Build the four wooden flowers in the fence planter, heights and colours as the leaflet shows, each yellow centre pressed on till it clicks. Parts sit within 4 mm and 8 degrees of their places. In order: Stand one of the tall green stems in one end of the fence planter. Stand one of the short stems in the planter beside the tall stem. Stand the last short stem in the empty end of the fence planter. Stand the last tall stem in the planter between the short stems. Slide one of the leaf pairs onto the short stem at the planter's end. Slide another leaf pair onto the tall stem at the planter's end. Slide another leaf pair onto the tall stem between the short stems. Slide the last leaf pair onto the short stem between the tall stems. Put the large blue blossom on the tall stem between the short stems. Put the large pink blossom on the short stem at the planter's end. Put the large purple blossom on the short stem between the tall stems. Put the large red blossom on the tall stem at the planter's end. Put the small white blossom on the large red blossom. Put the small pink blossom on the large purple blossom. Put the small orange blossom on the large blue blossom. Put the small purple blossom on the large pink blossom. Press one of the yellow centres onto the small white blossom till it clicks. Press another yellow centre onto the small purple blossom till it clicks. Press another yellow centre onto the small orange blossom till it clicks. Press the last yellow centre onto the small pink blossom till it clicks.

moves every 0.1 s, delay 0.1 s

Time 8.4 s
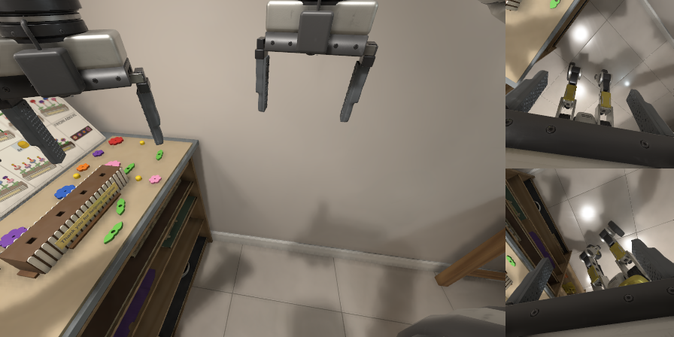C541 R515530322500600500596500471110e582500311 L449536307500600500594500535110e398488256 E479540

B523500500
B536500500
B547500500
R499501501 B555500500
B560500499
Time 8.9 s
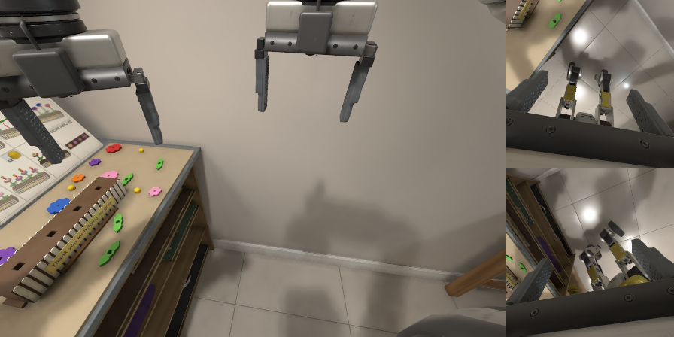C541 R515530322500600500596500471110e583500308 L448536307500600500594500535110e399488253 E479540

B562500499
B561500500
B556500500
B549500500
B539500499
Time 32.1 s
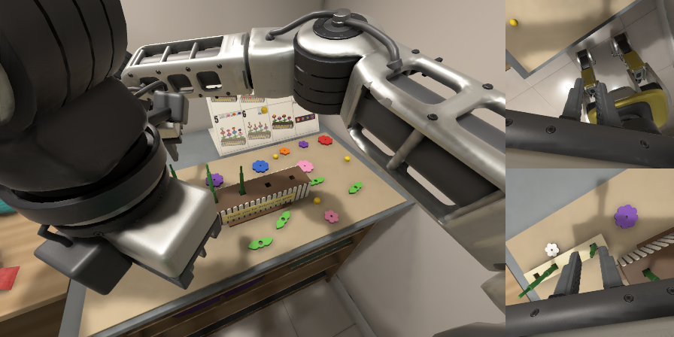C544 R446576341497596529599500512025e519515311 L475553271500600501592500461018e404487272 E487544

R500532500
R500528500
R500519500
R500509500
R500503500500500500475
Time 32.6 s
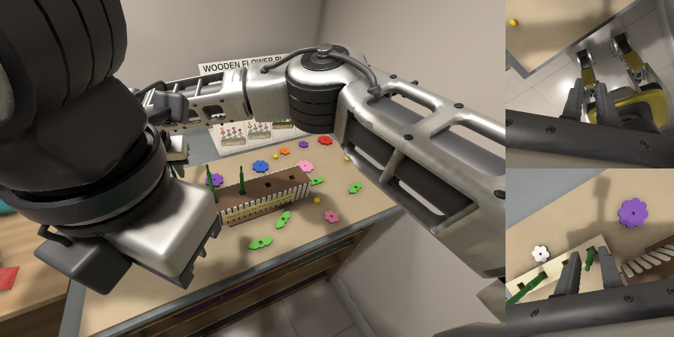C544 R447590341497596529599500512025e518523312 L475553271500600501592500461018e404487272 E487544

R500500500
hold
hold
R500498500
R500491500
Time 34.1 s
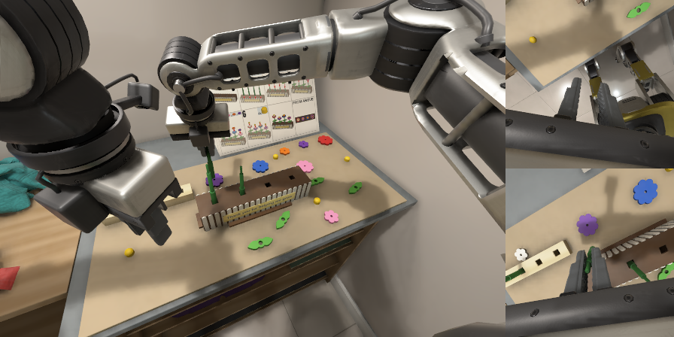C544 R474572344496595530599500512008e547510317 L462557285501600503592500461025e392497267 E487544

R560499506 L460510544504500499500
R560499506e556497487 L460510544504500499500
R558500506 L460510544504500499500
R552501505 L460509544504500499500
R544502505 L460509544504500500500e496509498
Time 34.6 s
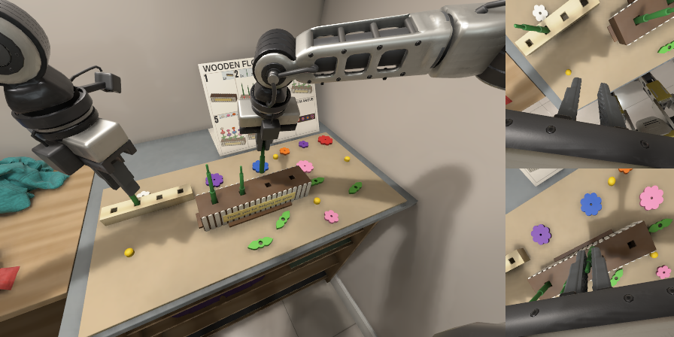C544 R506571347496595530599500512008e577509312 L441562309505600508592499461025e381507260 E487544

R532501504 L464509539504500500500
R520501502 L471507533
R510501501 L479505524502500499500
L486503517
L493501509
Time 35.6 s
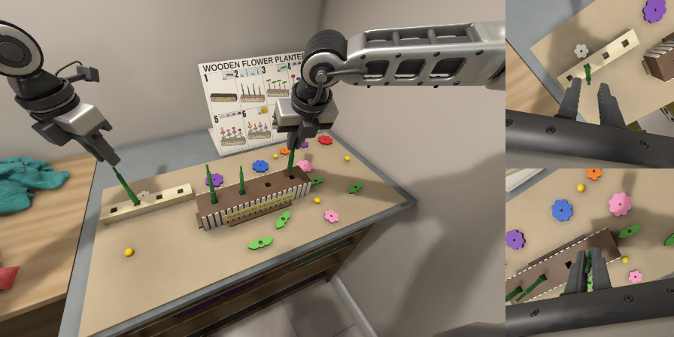C544 R521572348497596529599500512008e590512306 L421567330506599514592500461025e380512261 E487544

R507509495
R502507499
R500507500
R500507500
hold
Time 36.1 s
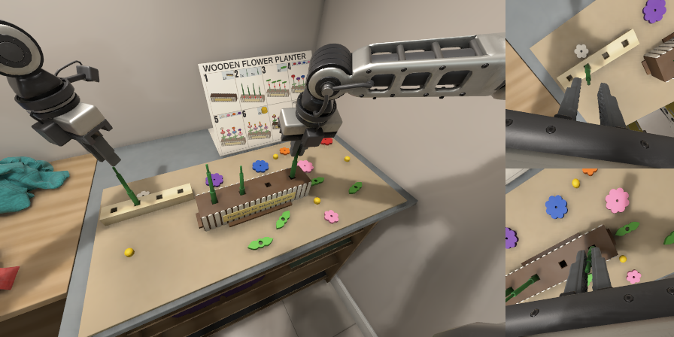C544 R524576346497595530599500512008e592514304 L422567330506599514592500461025e380512261 E487544

R500502500
hold
hold
L500507500
L500516500
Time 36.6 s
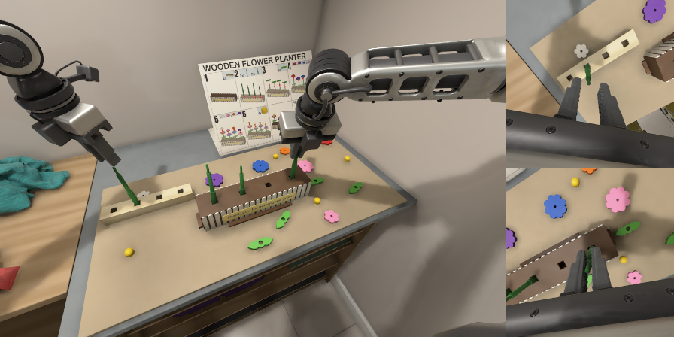C544 R524577346497595530599500512008e592514305 L422567330506599514592500461025e380512261 E487544

L500526500
R500501500 L500532500e499508501
R500508500 L500533500e499509501
R500516500 L500529500
R500519500 L500523500
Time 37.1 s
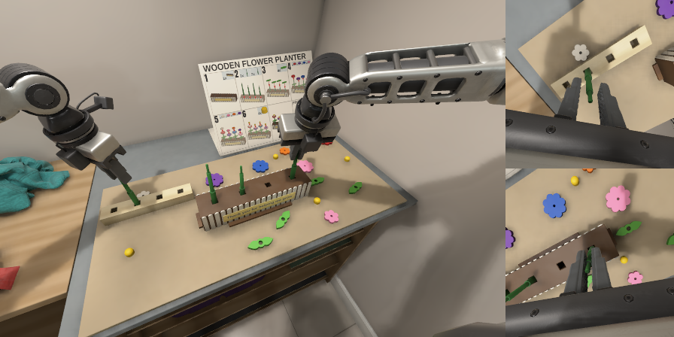C544 R524579346497595530599500512008e592515305 L421582330506599514592500461025e380517262 E487544

R500515500 L500515500
R500509500 L500508500
R500503500500500501510 L500502500500500500476
L500500500
hold
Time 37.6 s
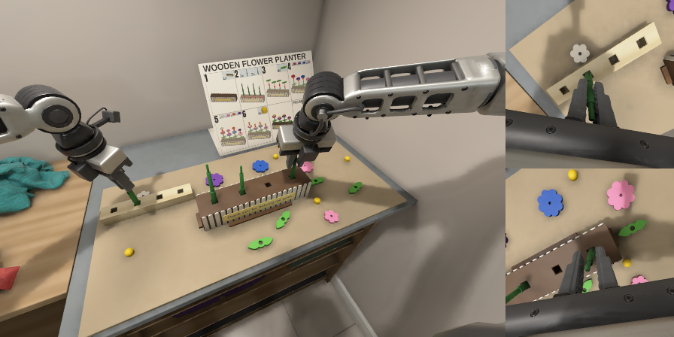C544 R523585346496595530599500512018e592517306 L421588330506599514592500461008e380520263 E487544

hold
R500498500 L500498500
R500491500500502500500 L500492500
R501482500498505500500 L500484500
R502470499495511499500e495483500 L502477500
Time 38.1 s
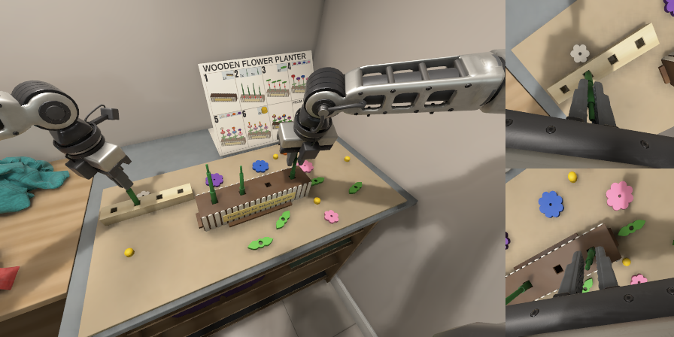C544 R524582346497595530600500510018e592517305 L421586330506599514592500461008e380519263 E487544

R503463499492518499500 L506473501
R505463499490521501500 L518475503
R508470501490521502500 L532479505e515485516
R513486504491519502500 L545484507
R517502506492519502500 L553488507
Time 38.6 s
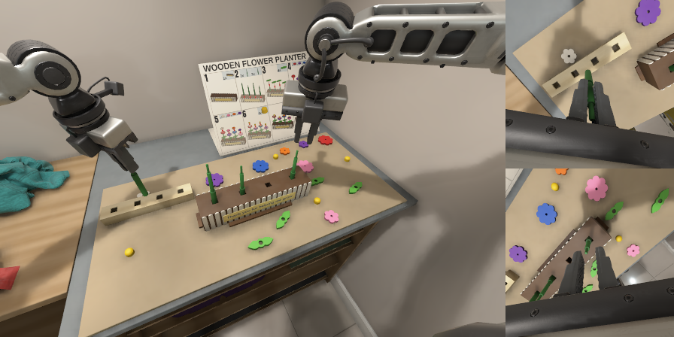C544 R527565346503599514597501476018e589509305 L432573332506599514592500461008e383514266 E487544

R519518506491522503500 L556492508
R519527506490525505519 L558494508
R518532506489527507500 L558496508e538494527
R517533507490528508500 L558497508e542493525
R516535507491529509500 L557498508501500500500e545495523
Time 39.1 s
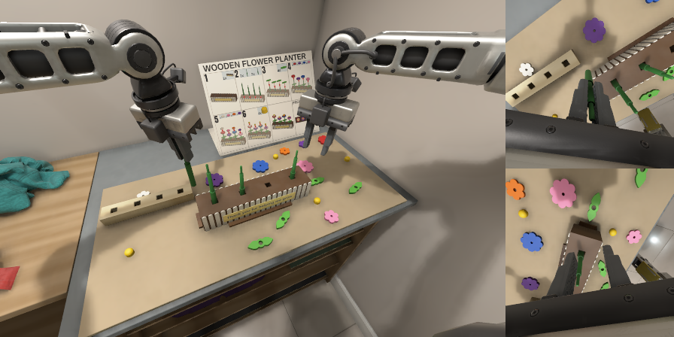C544 R536577350495600495576501435037e592515305 L463569336506599513592500461008e402510282 E487544

R515537507492528510500 L557499508e547499521
R513537507494525509500 L558499508e549502518
R510534506496521508500 L556500508e551502514
R506526504497514506500 L550501507
R503517502499508504500 L542501506
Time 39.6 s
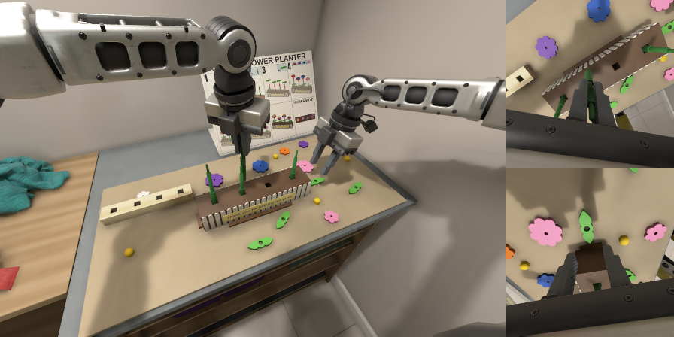C544 R543596353475596490539500408037e597525302 L494569340505599514592501461008e428509292 E487544

R500508501500504502500 L530501505
L519500503
L509500501
R500500500
hold
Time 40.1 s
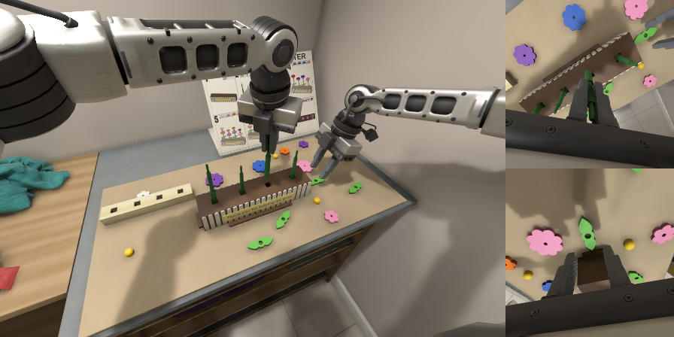C544 R544599353472596490534500406037e598528301 L506569342506599514592500461008e443511294 E487544

hold
L502504495
L504508490
L503509493
L500507498
L500507500
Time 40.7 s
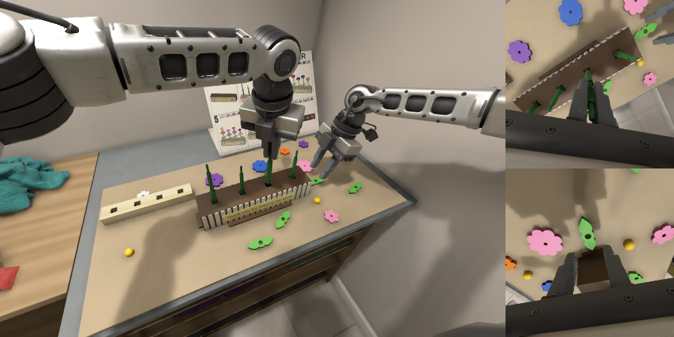C544 R544599353472596490534500406037e598528301 L507572339506599514592500461008e442512294 E487544

L500507500
hold
L500501500
L500500500
hold
R500502500 L500501500
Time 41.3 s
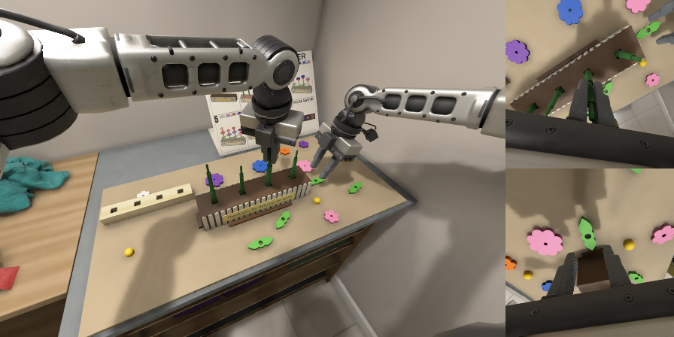C544 R544599353472596490534500406037e598528301 L507574339506599514592500461008e442513294 E487544

R500511500500499500500 L500508500
R500520500500498500500 L500516500
R500523500500498500500 L500519500e501506501
R500520500 L500516500
R500512499 L500508500
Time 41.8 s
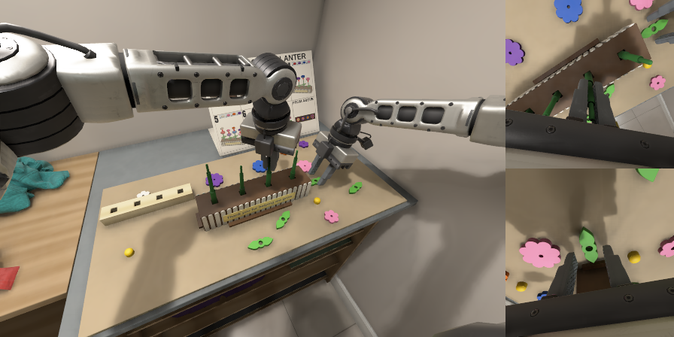C544 R544608353472596490536500407037e597530302 L507581339506599514592500461008e443516295 E487544

R500504500500500500463 L500503500500500500510
hold
hold
hold
R500498500 L500498500
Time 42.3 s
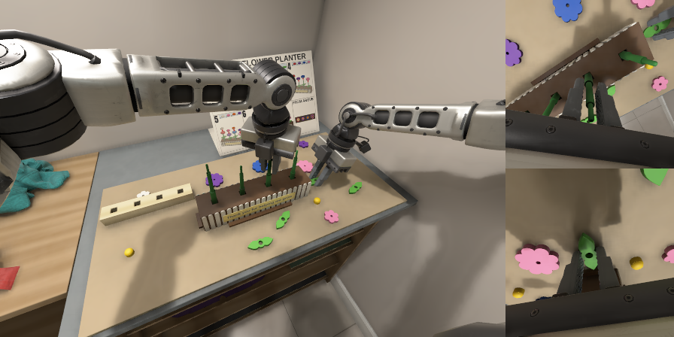C544 R544610353472596490536500407020e596532303 L507582339506599514592500461018e443517295 E487544

R500491500500499500500 L500491500499501500500
R500482500500498500500 L500482500499502500500
R500471499500494500500e502486500 L500470498499506500500
R499461499500489500500 L500461496499510501500
R497453498500485500500 L498459492498512501500
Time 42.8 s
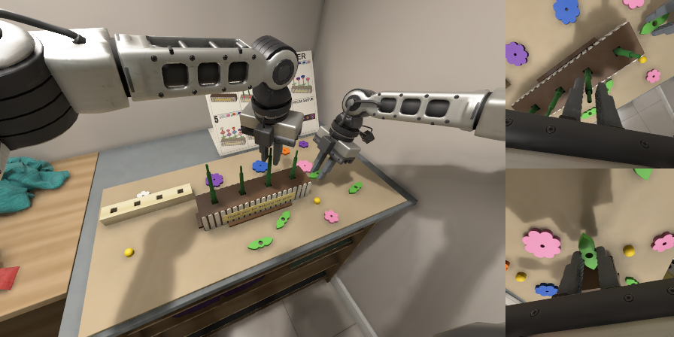C544 R544600353473596488543501409020e597528302 L507572338506599512589500455018e442514294 E487544

R495449496499481500500 L498464487498512501500
R487449493499479500500 L497479479498512502500e491484495
R480453491500480499500 L496496472498512502519
R475464489500484499500 L494513465498515502500
R474475490500488500500 L493527461497518502500
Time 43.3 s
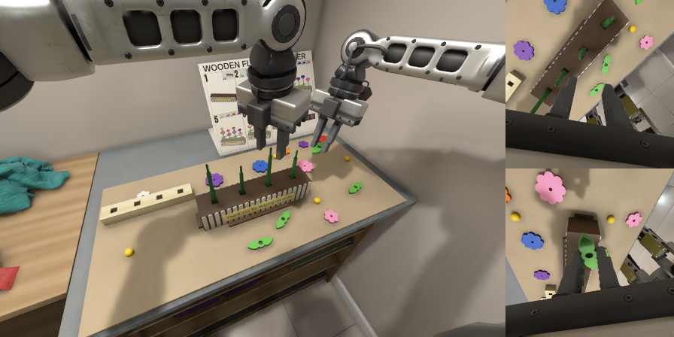C544 R537573350479596480571501430020e594519304 L505561328506600508576501435037e438505292 E487544

R478485492499492500500e488490506 L493537461497520502500
R485491494499495500500 L494542463497521503500
R492497497 L495547469498521503500
L496550476498519503500e501522504
R500500500 L497546485498515503500e503519503
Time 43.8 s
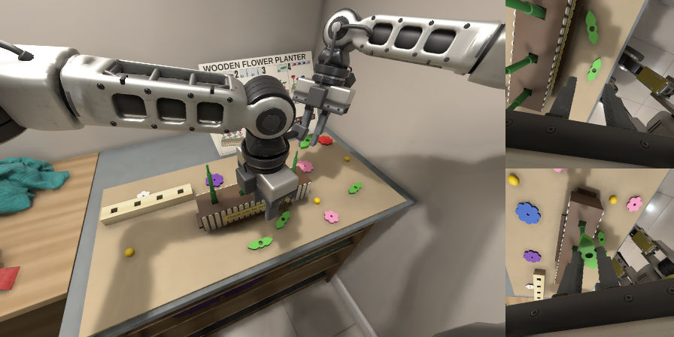C544 R528568347482596477578500438020e588515307 L502584308503600502546501411037e431514294 E487544

L498539492499511502500
L499529497499507501500
L500519499500504501500
L500509499500502500500
L500503500
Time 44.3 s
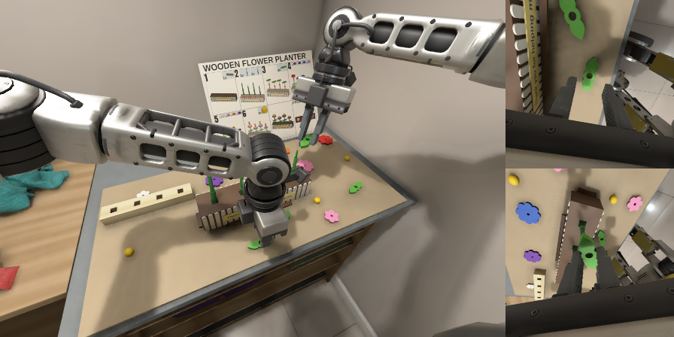C544 R529567346482596477578500438020e588515307 L501600305499600500531500405037e433523295 E487544

L500500501500500500500
hold
R499501500
R494503498
R488505496
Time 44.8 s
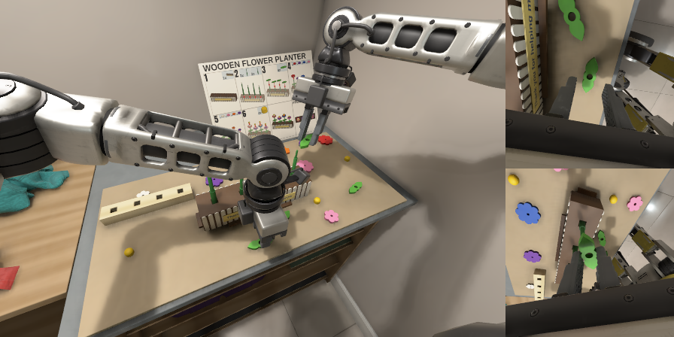C544 R528567346482596477578500438020e588515307 L501600305500600500531500405037e433523295 E487544

R486505495501499500500
R489505495
R494505497
R498506500
R500509500
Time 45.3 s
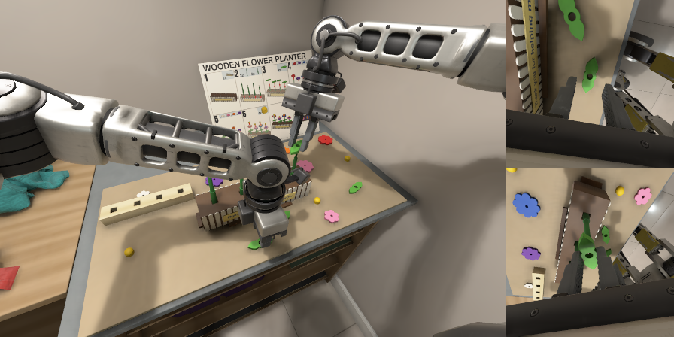C544 R523570344482596477579500438020e586516309 L501600305500600500531500405037e433523295 E487544

R500512500
R500512500
R500512500
R500511500
R500509500
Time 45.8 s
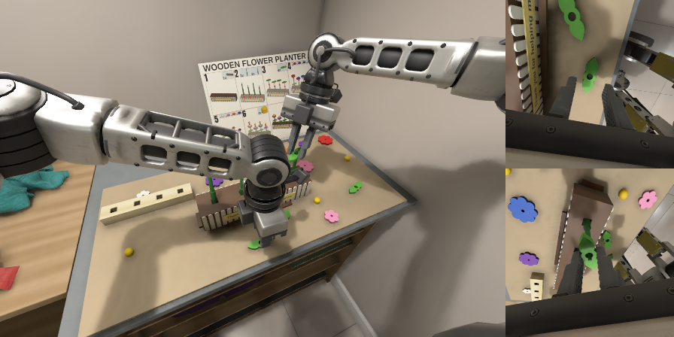C544 R523577344482596477579500438020e586518309 L501600305500600500531500405037e433523295 E487544

R500505500
hold
hold
R500507500e500500500
R500514500e499502501 L500502500
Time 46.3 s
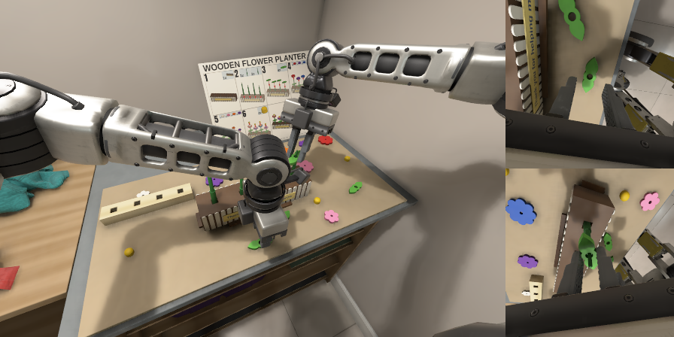C544 R523579344482596477579500438020e586519309 L501600305500600500531500405037e433523295 E487544

R500519500 L500511500
R500522500 L500520499
R500519501 L500522499
R500513501 L500519500
R500506500 L500512501
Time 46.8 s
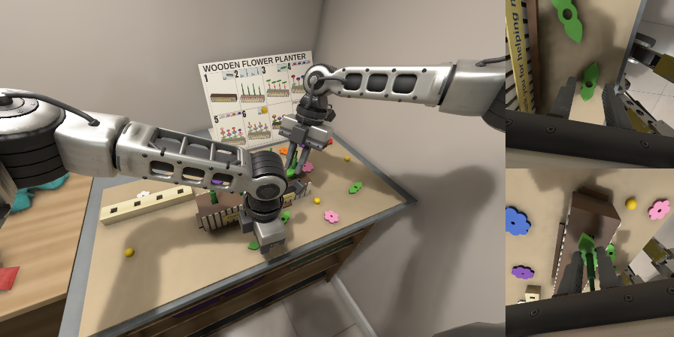C544 R523589345482596477579500438020e586523310 L501608305500600500531500405037e434528295 E487544

R500502499500500500510 L500504500500500500463
R500500500500500500509
hold
hold
R500498500 L500498500
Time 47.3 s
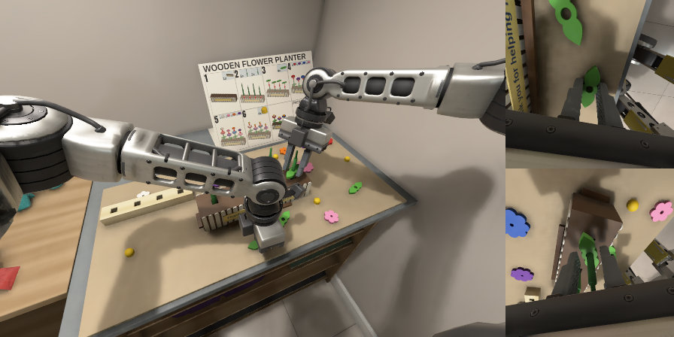C544 R523590345482596477579500438029e586524310 L501610305500600500531500405020e435530295 E487544

R500490500 L499490500500499500500
R501479500500501500500 L498479501500497500500
R503466500501502499500 L493467506500492500500e489477498
R506458500502503499500 L487457512500488500500
R514463501502503499500 L481450517500483500500
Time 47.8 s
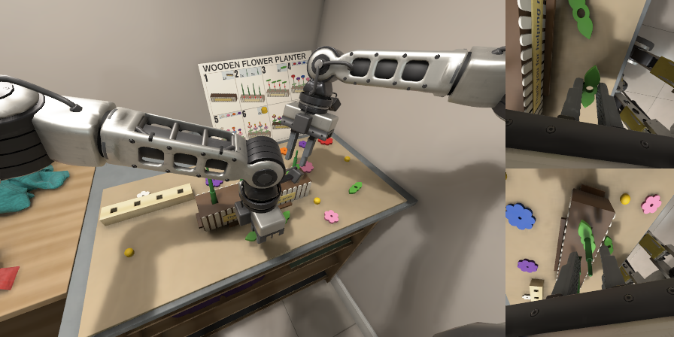C544 R524579345482596479578500437029e587520309 L499599307500600501539501408020e432524295 E487544

R523475502501504498508e514488489 L477448520500480500500
R534494502501504498500e519494486 L475449523499479500500
R542512502502504498500 L473451524499479500500
R548527503503505498500 L475456522500482501500
R550535503503506497500 L478462520500486501500e490480491
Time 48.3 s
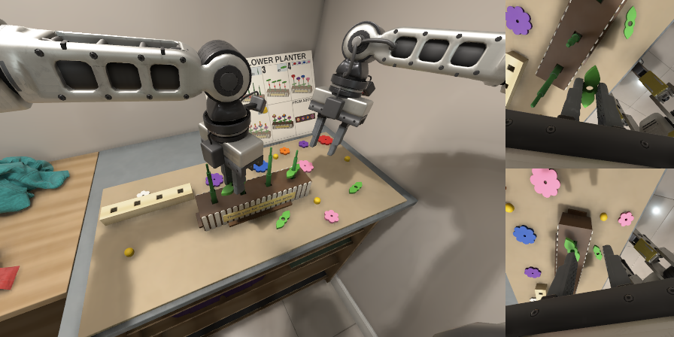C544 R541574346484597484572501431037e596516302 L486571319500600500570500428020e421510291 E487544

R550539502502507497500 L483473515500490500500
R548539503502506497500 L489483510500494500500
R543537503503505497500 L495492505
R536532502502504497500
R526523501
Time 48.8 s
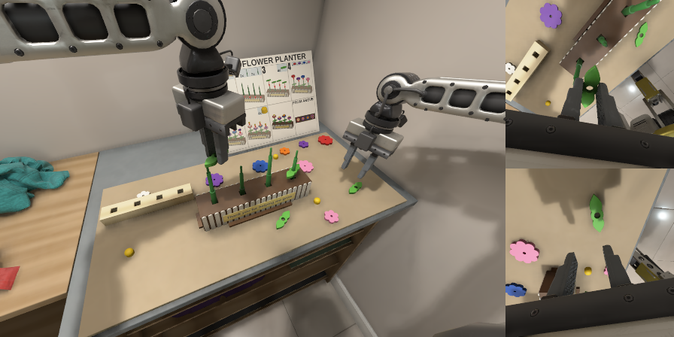C544 R566594347487599490564500424037e607524292 L479560324500600500579500438020e417504288 E487544

R517515501501501499500
R509507501
R503502500
hold
hold
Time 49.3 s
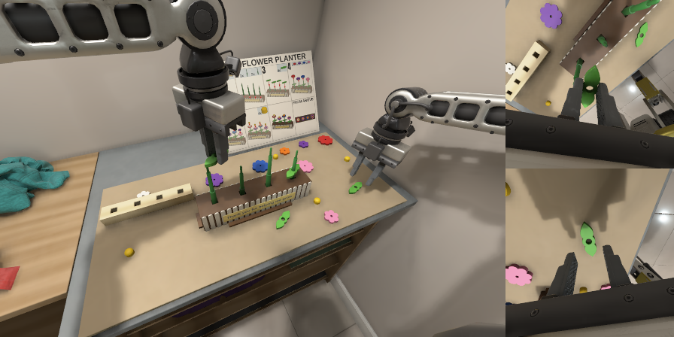C544 R573600347488599491563500423037e609527289 L479560324500600500579500438020e417504288 E487544

L493503501
L487506502
L485506502
L488505501500501500500
L493505500
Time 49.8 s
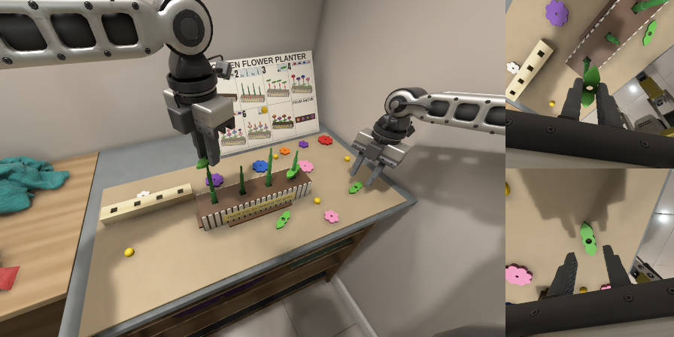C544 R572600347488599491563500423037e609527289 L475562325500600500578500438020e414505287 E487544

L497506500
L500509500
L501511500
L501512500
L500513500
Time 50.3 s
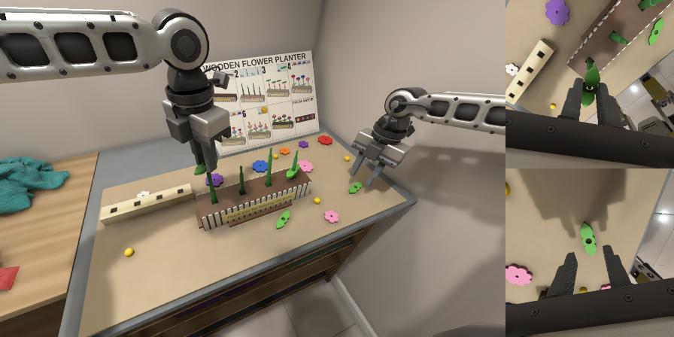C544 R572600347488599491563500423037e609527289 L473567325500600500578500437020e412507287 E487544

L500512500
L500509500
L500505500
hold
hold
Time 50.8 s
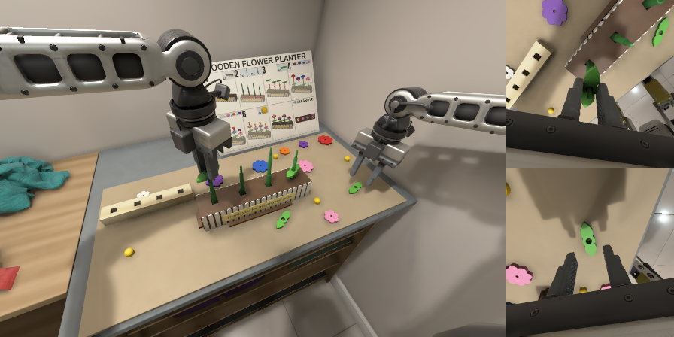C544 R572600347488599491563500423037e609527289 L473572325500600500578500437020e412510288 E487544

hold
L500507500
R500502500 L500516500e502504502
R499511500500501500500 L500524500
R499520500 L500527500
R500522500 L500524500
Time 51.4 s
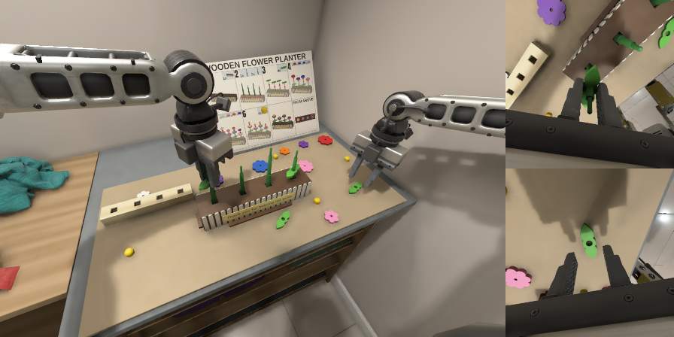C544 R572603347488599491563500422037e609527290 L473579325500600500578500437020e412512288 E487544

R500519500 L500516500
R500512500 L500508500
R500504500500500500463 L500502500500500500510
L500500500500500500509
hold
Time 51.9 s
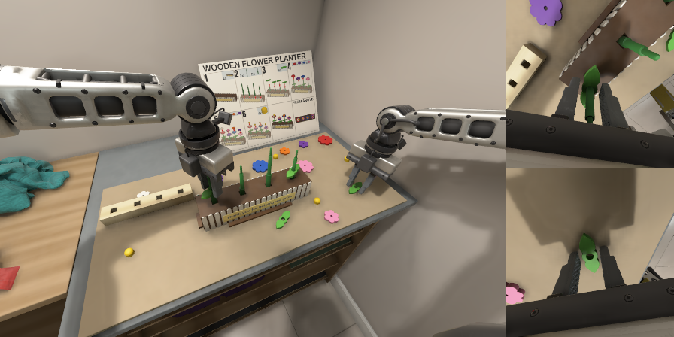C544 R572610347488599491563500422019e608530291 L473586325500600500578500437029e413516289 E487544

hold
R499498500 L500498500
R498491499 L500490500
R494482499 L499479500
R483474498500498500500e499489502 L497465499e498493498
R471468497500497500500 L494454499e496475492
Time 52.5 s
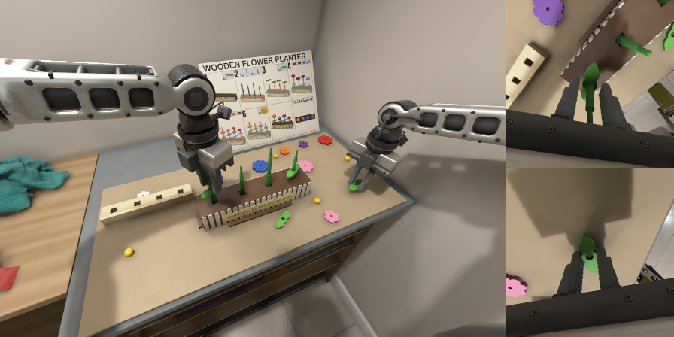C544 R571606347488599491563500422020e608528291 L473581325500600500578500437029e412514288 E487544

R461464496500496500500 L487452497
R457462495500495500500 L480456495
R455461495499495500500 L470474493
R454462495499494500500 L461493492
R453462494500494500500 L455514490e466507479
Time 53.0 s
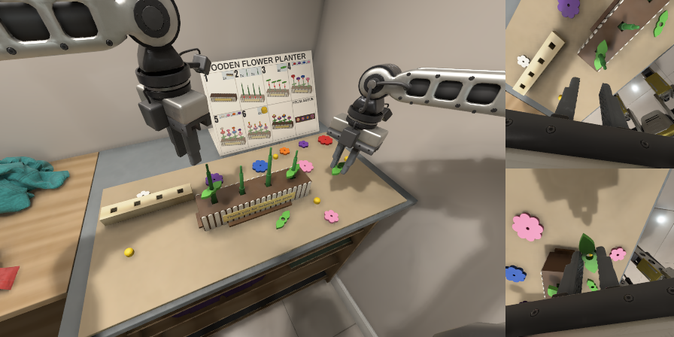C544 R550586345489599490569500427020e603521296 L464559323500600500578500437029e405504282 E487544

R453462494500494500500 L453530490e465514477
R454463495500495500500 L454539490e467520477
R455465495500495501500 L457543491e471523478
R458469495500496501500 L464542492e478520481
R463477496499497500500 L470537493
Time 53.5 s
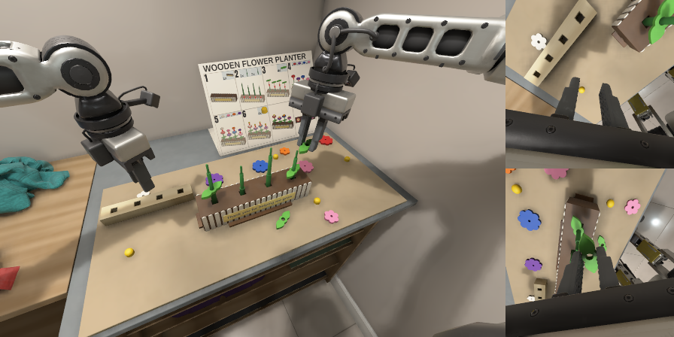C544 R525566342490599489576500435020e589512306 L440575318500600500578500437029e387513270 E487544

R473489498500498500500e478491509 L479527495
R483499498500498500500e487494505 L487518497
R493502499 L494509498
R498502500500500501500
hold
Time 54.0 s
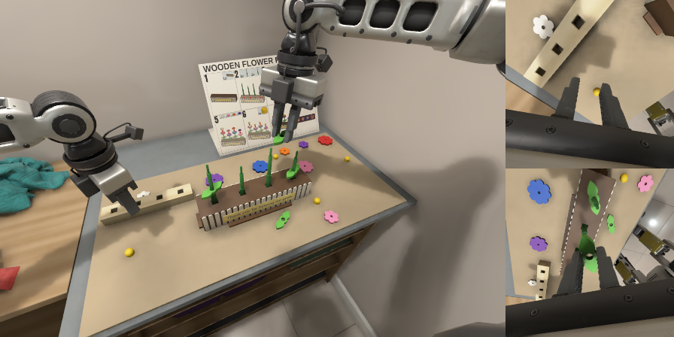C544 R512560340491599488579500438020e579508310 L429588316500600500578500437029e381519264 E487544

hold
hold
hold
R494502497
R488505495
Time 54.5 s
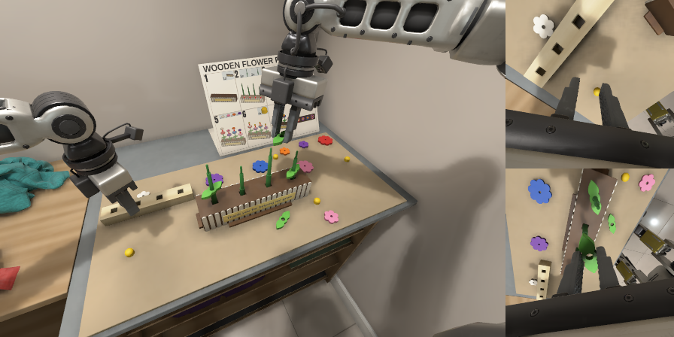C544 R512561340490599488578500438020e580508310 L429588316500600500578500437029e381519264 E487544

R486506495500500499500
R489505495
R494505497
R498506499
R500509500
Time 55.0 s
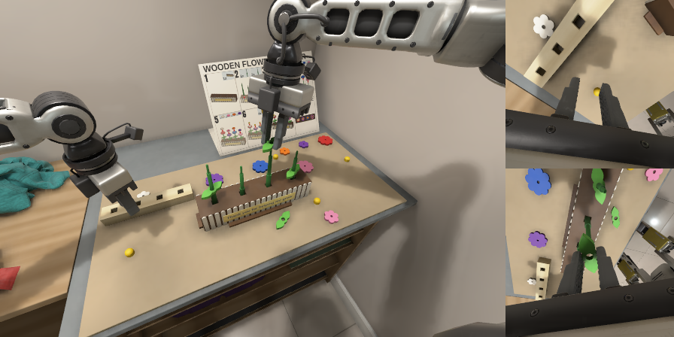C544 R506563338491599488578500438020e576509312 L429588316500600500578500437029e381519264 E487544

R500512500
R500513500
R500512500
R500511500
R500509500
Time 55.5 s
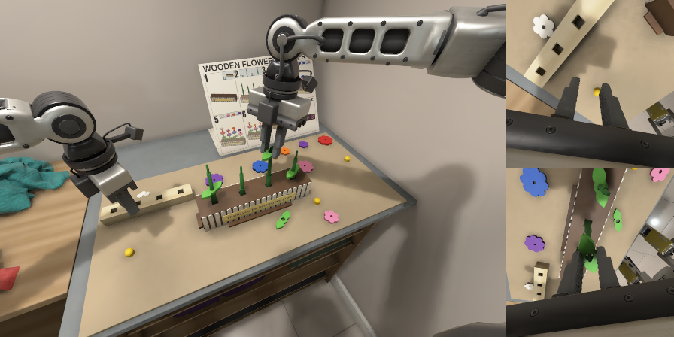C544 R506570338491599488578500438020e576512313 L429588316500600500578500437029e381519264 E487544

R500505500
hold
hold
R500507500
R500516500
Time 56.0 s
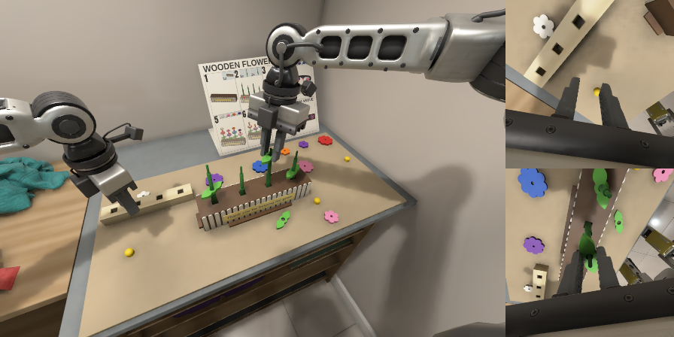C544 R506572338491599489578500438020e576513313 L429588316500600500578500437029e381519264 E487544

R500524500
R500527500
R500523500
R500516500e499505501
R500508500e500501500
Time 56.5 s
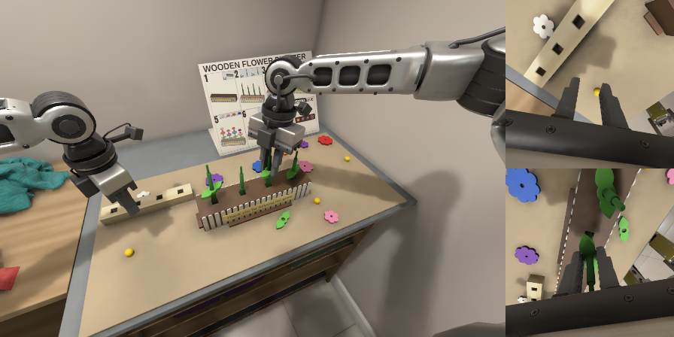C544 R506584338491599488578500438020e576518314 L429588316500600500578500437029e381519264 E487544

R500503500500500500510e499498500
R500500500500500500509e500500500
Re500500500
hold
R500498500
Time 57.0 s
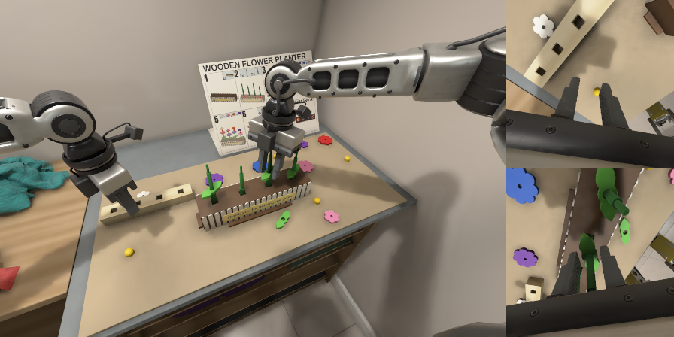C544 R506585338491599488578500438029e575518314 L429588316500600500578500437029e381519264 E487544

R500490500
R500479500501500500500
R501466499501499499500
R503456497502499498500
R505455493
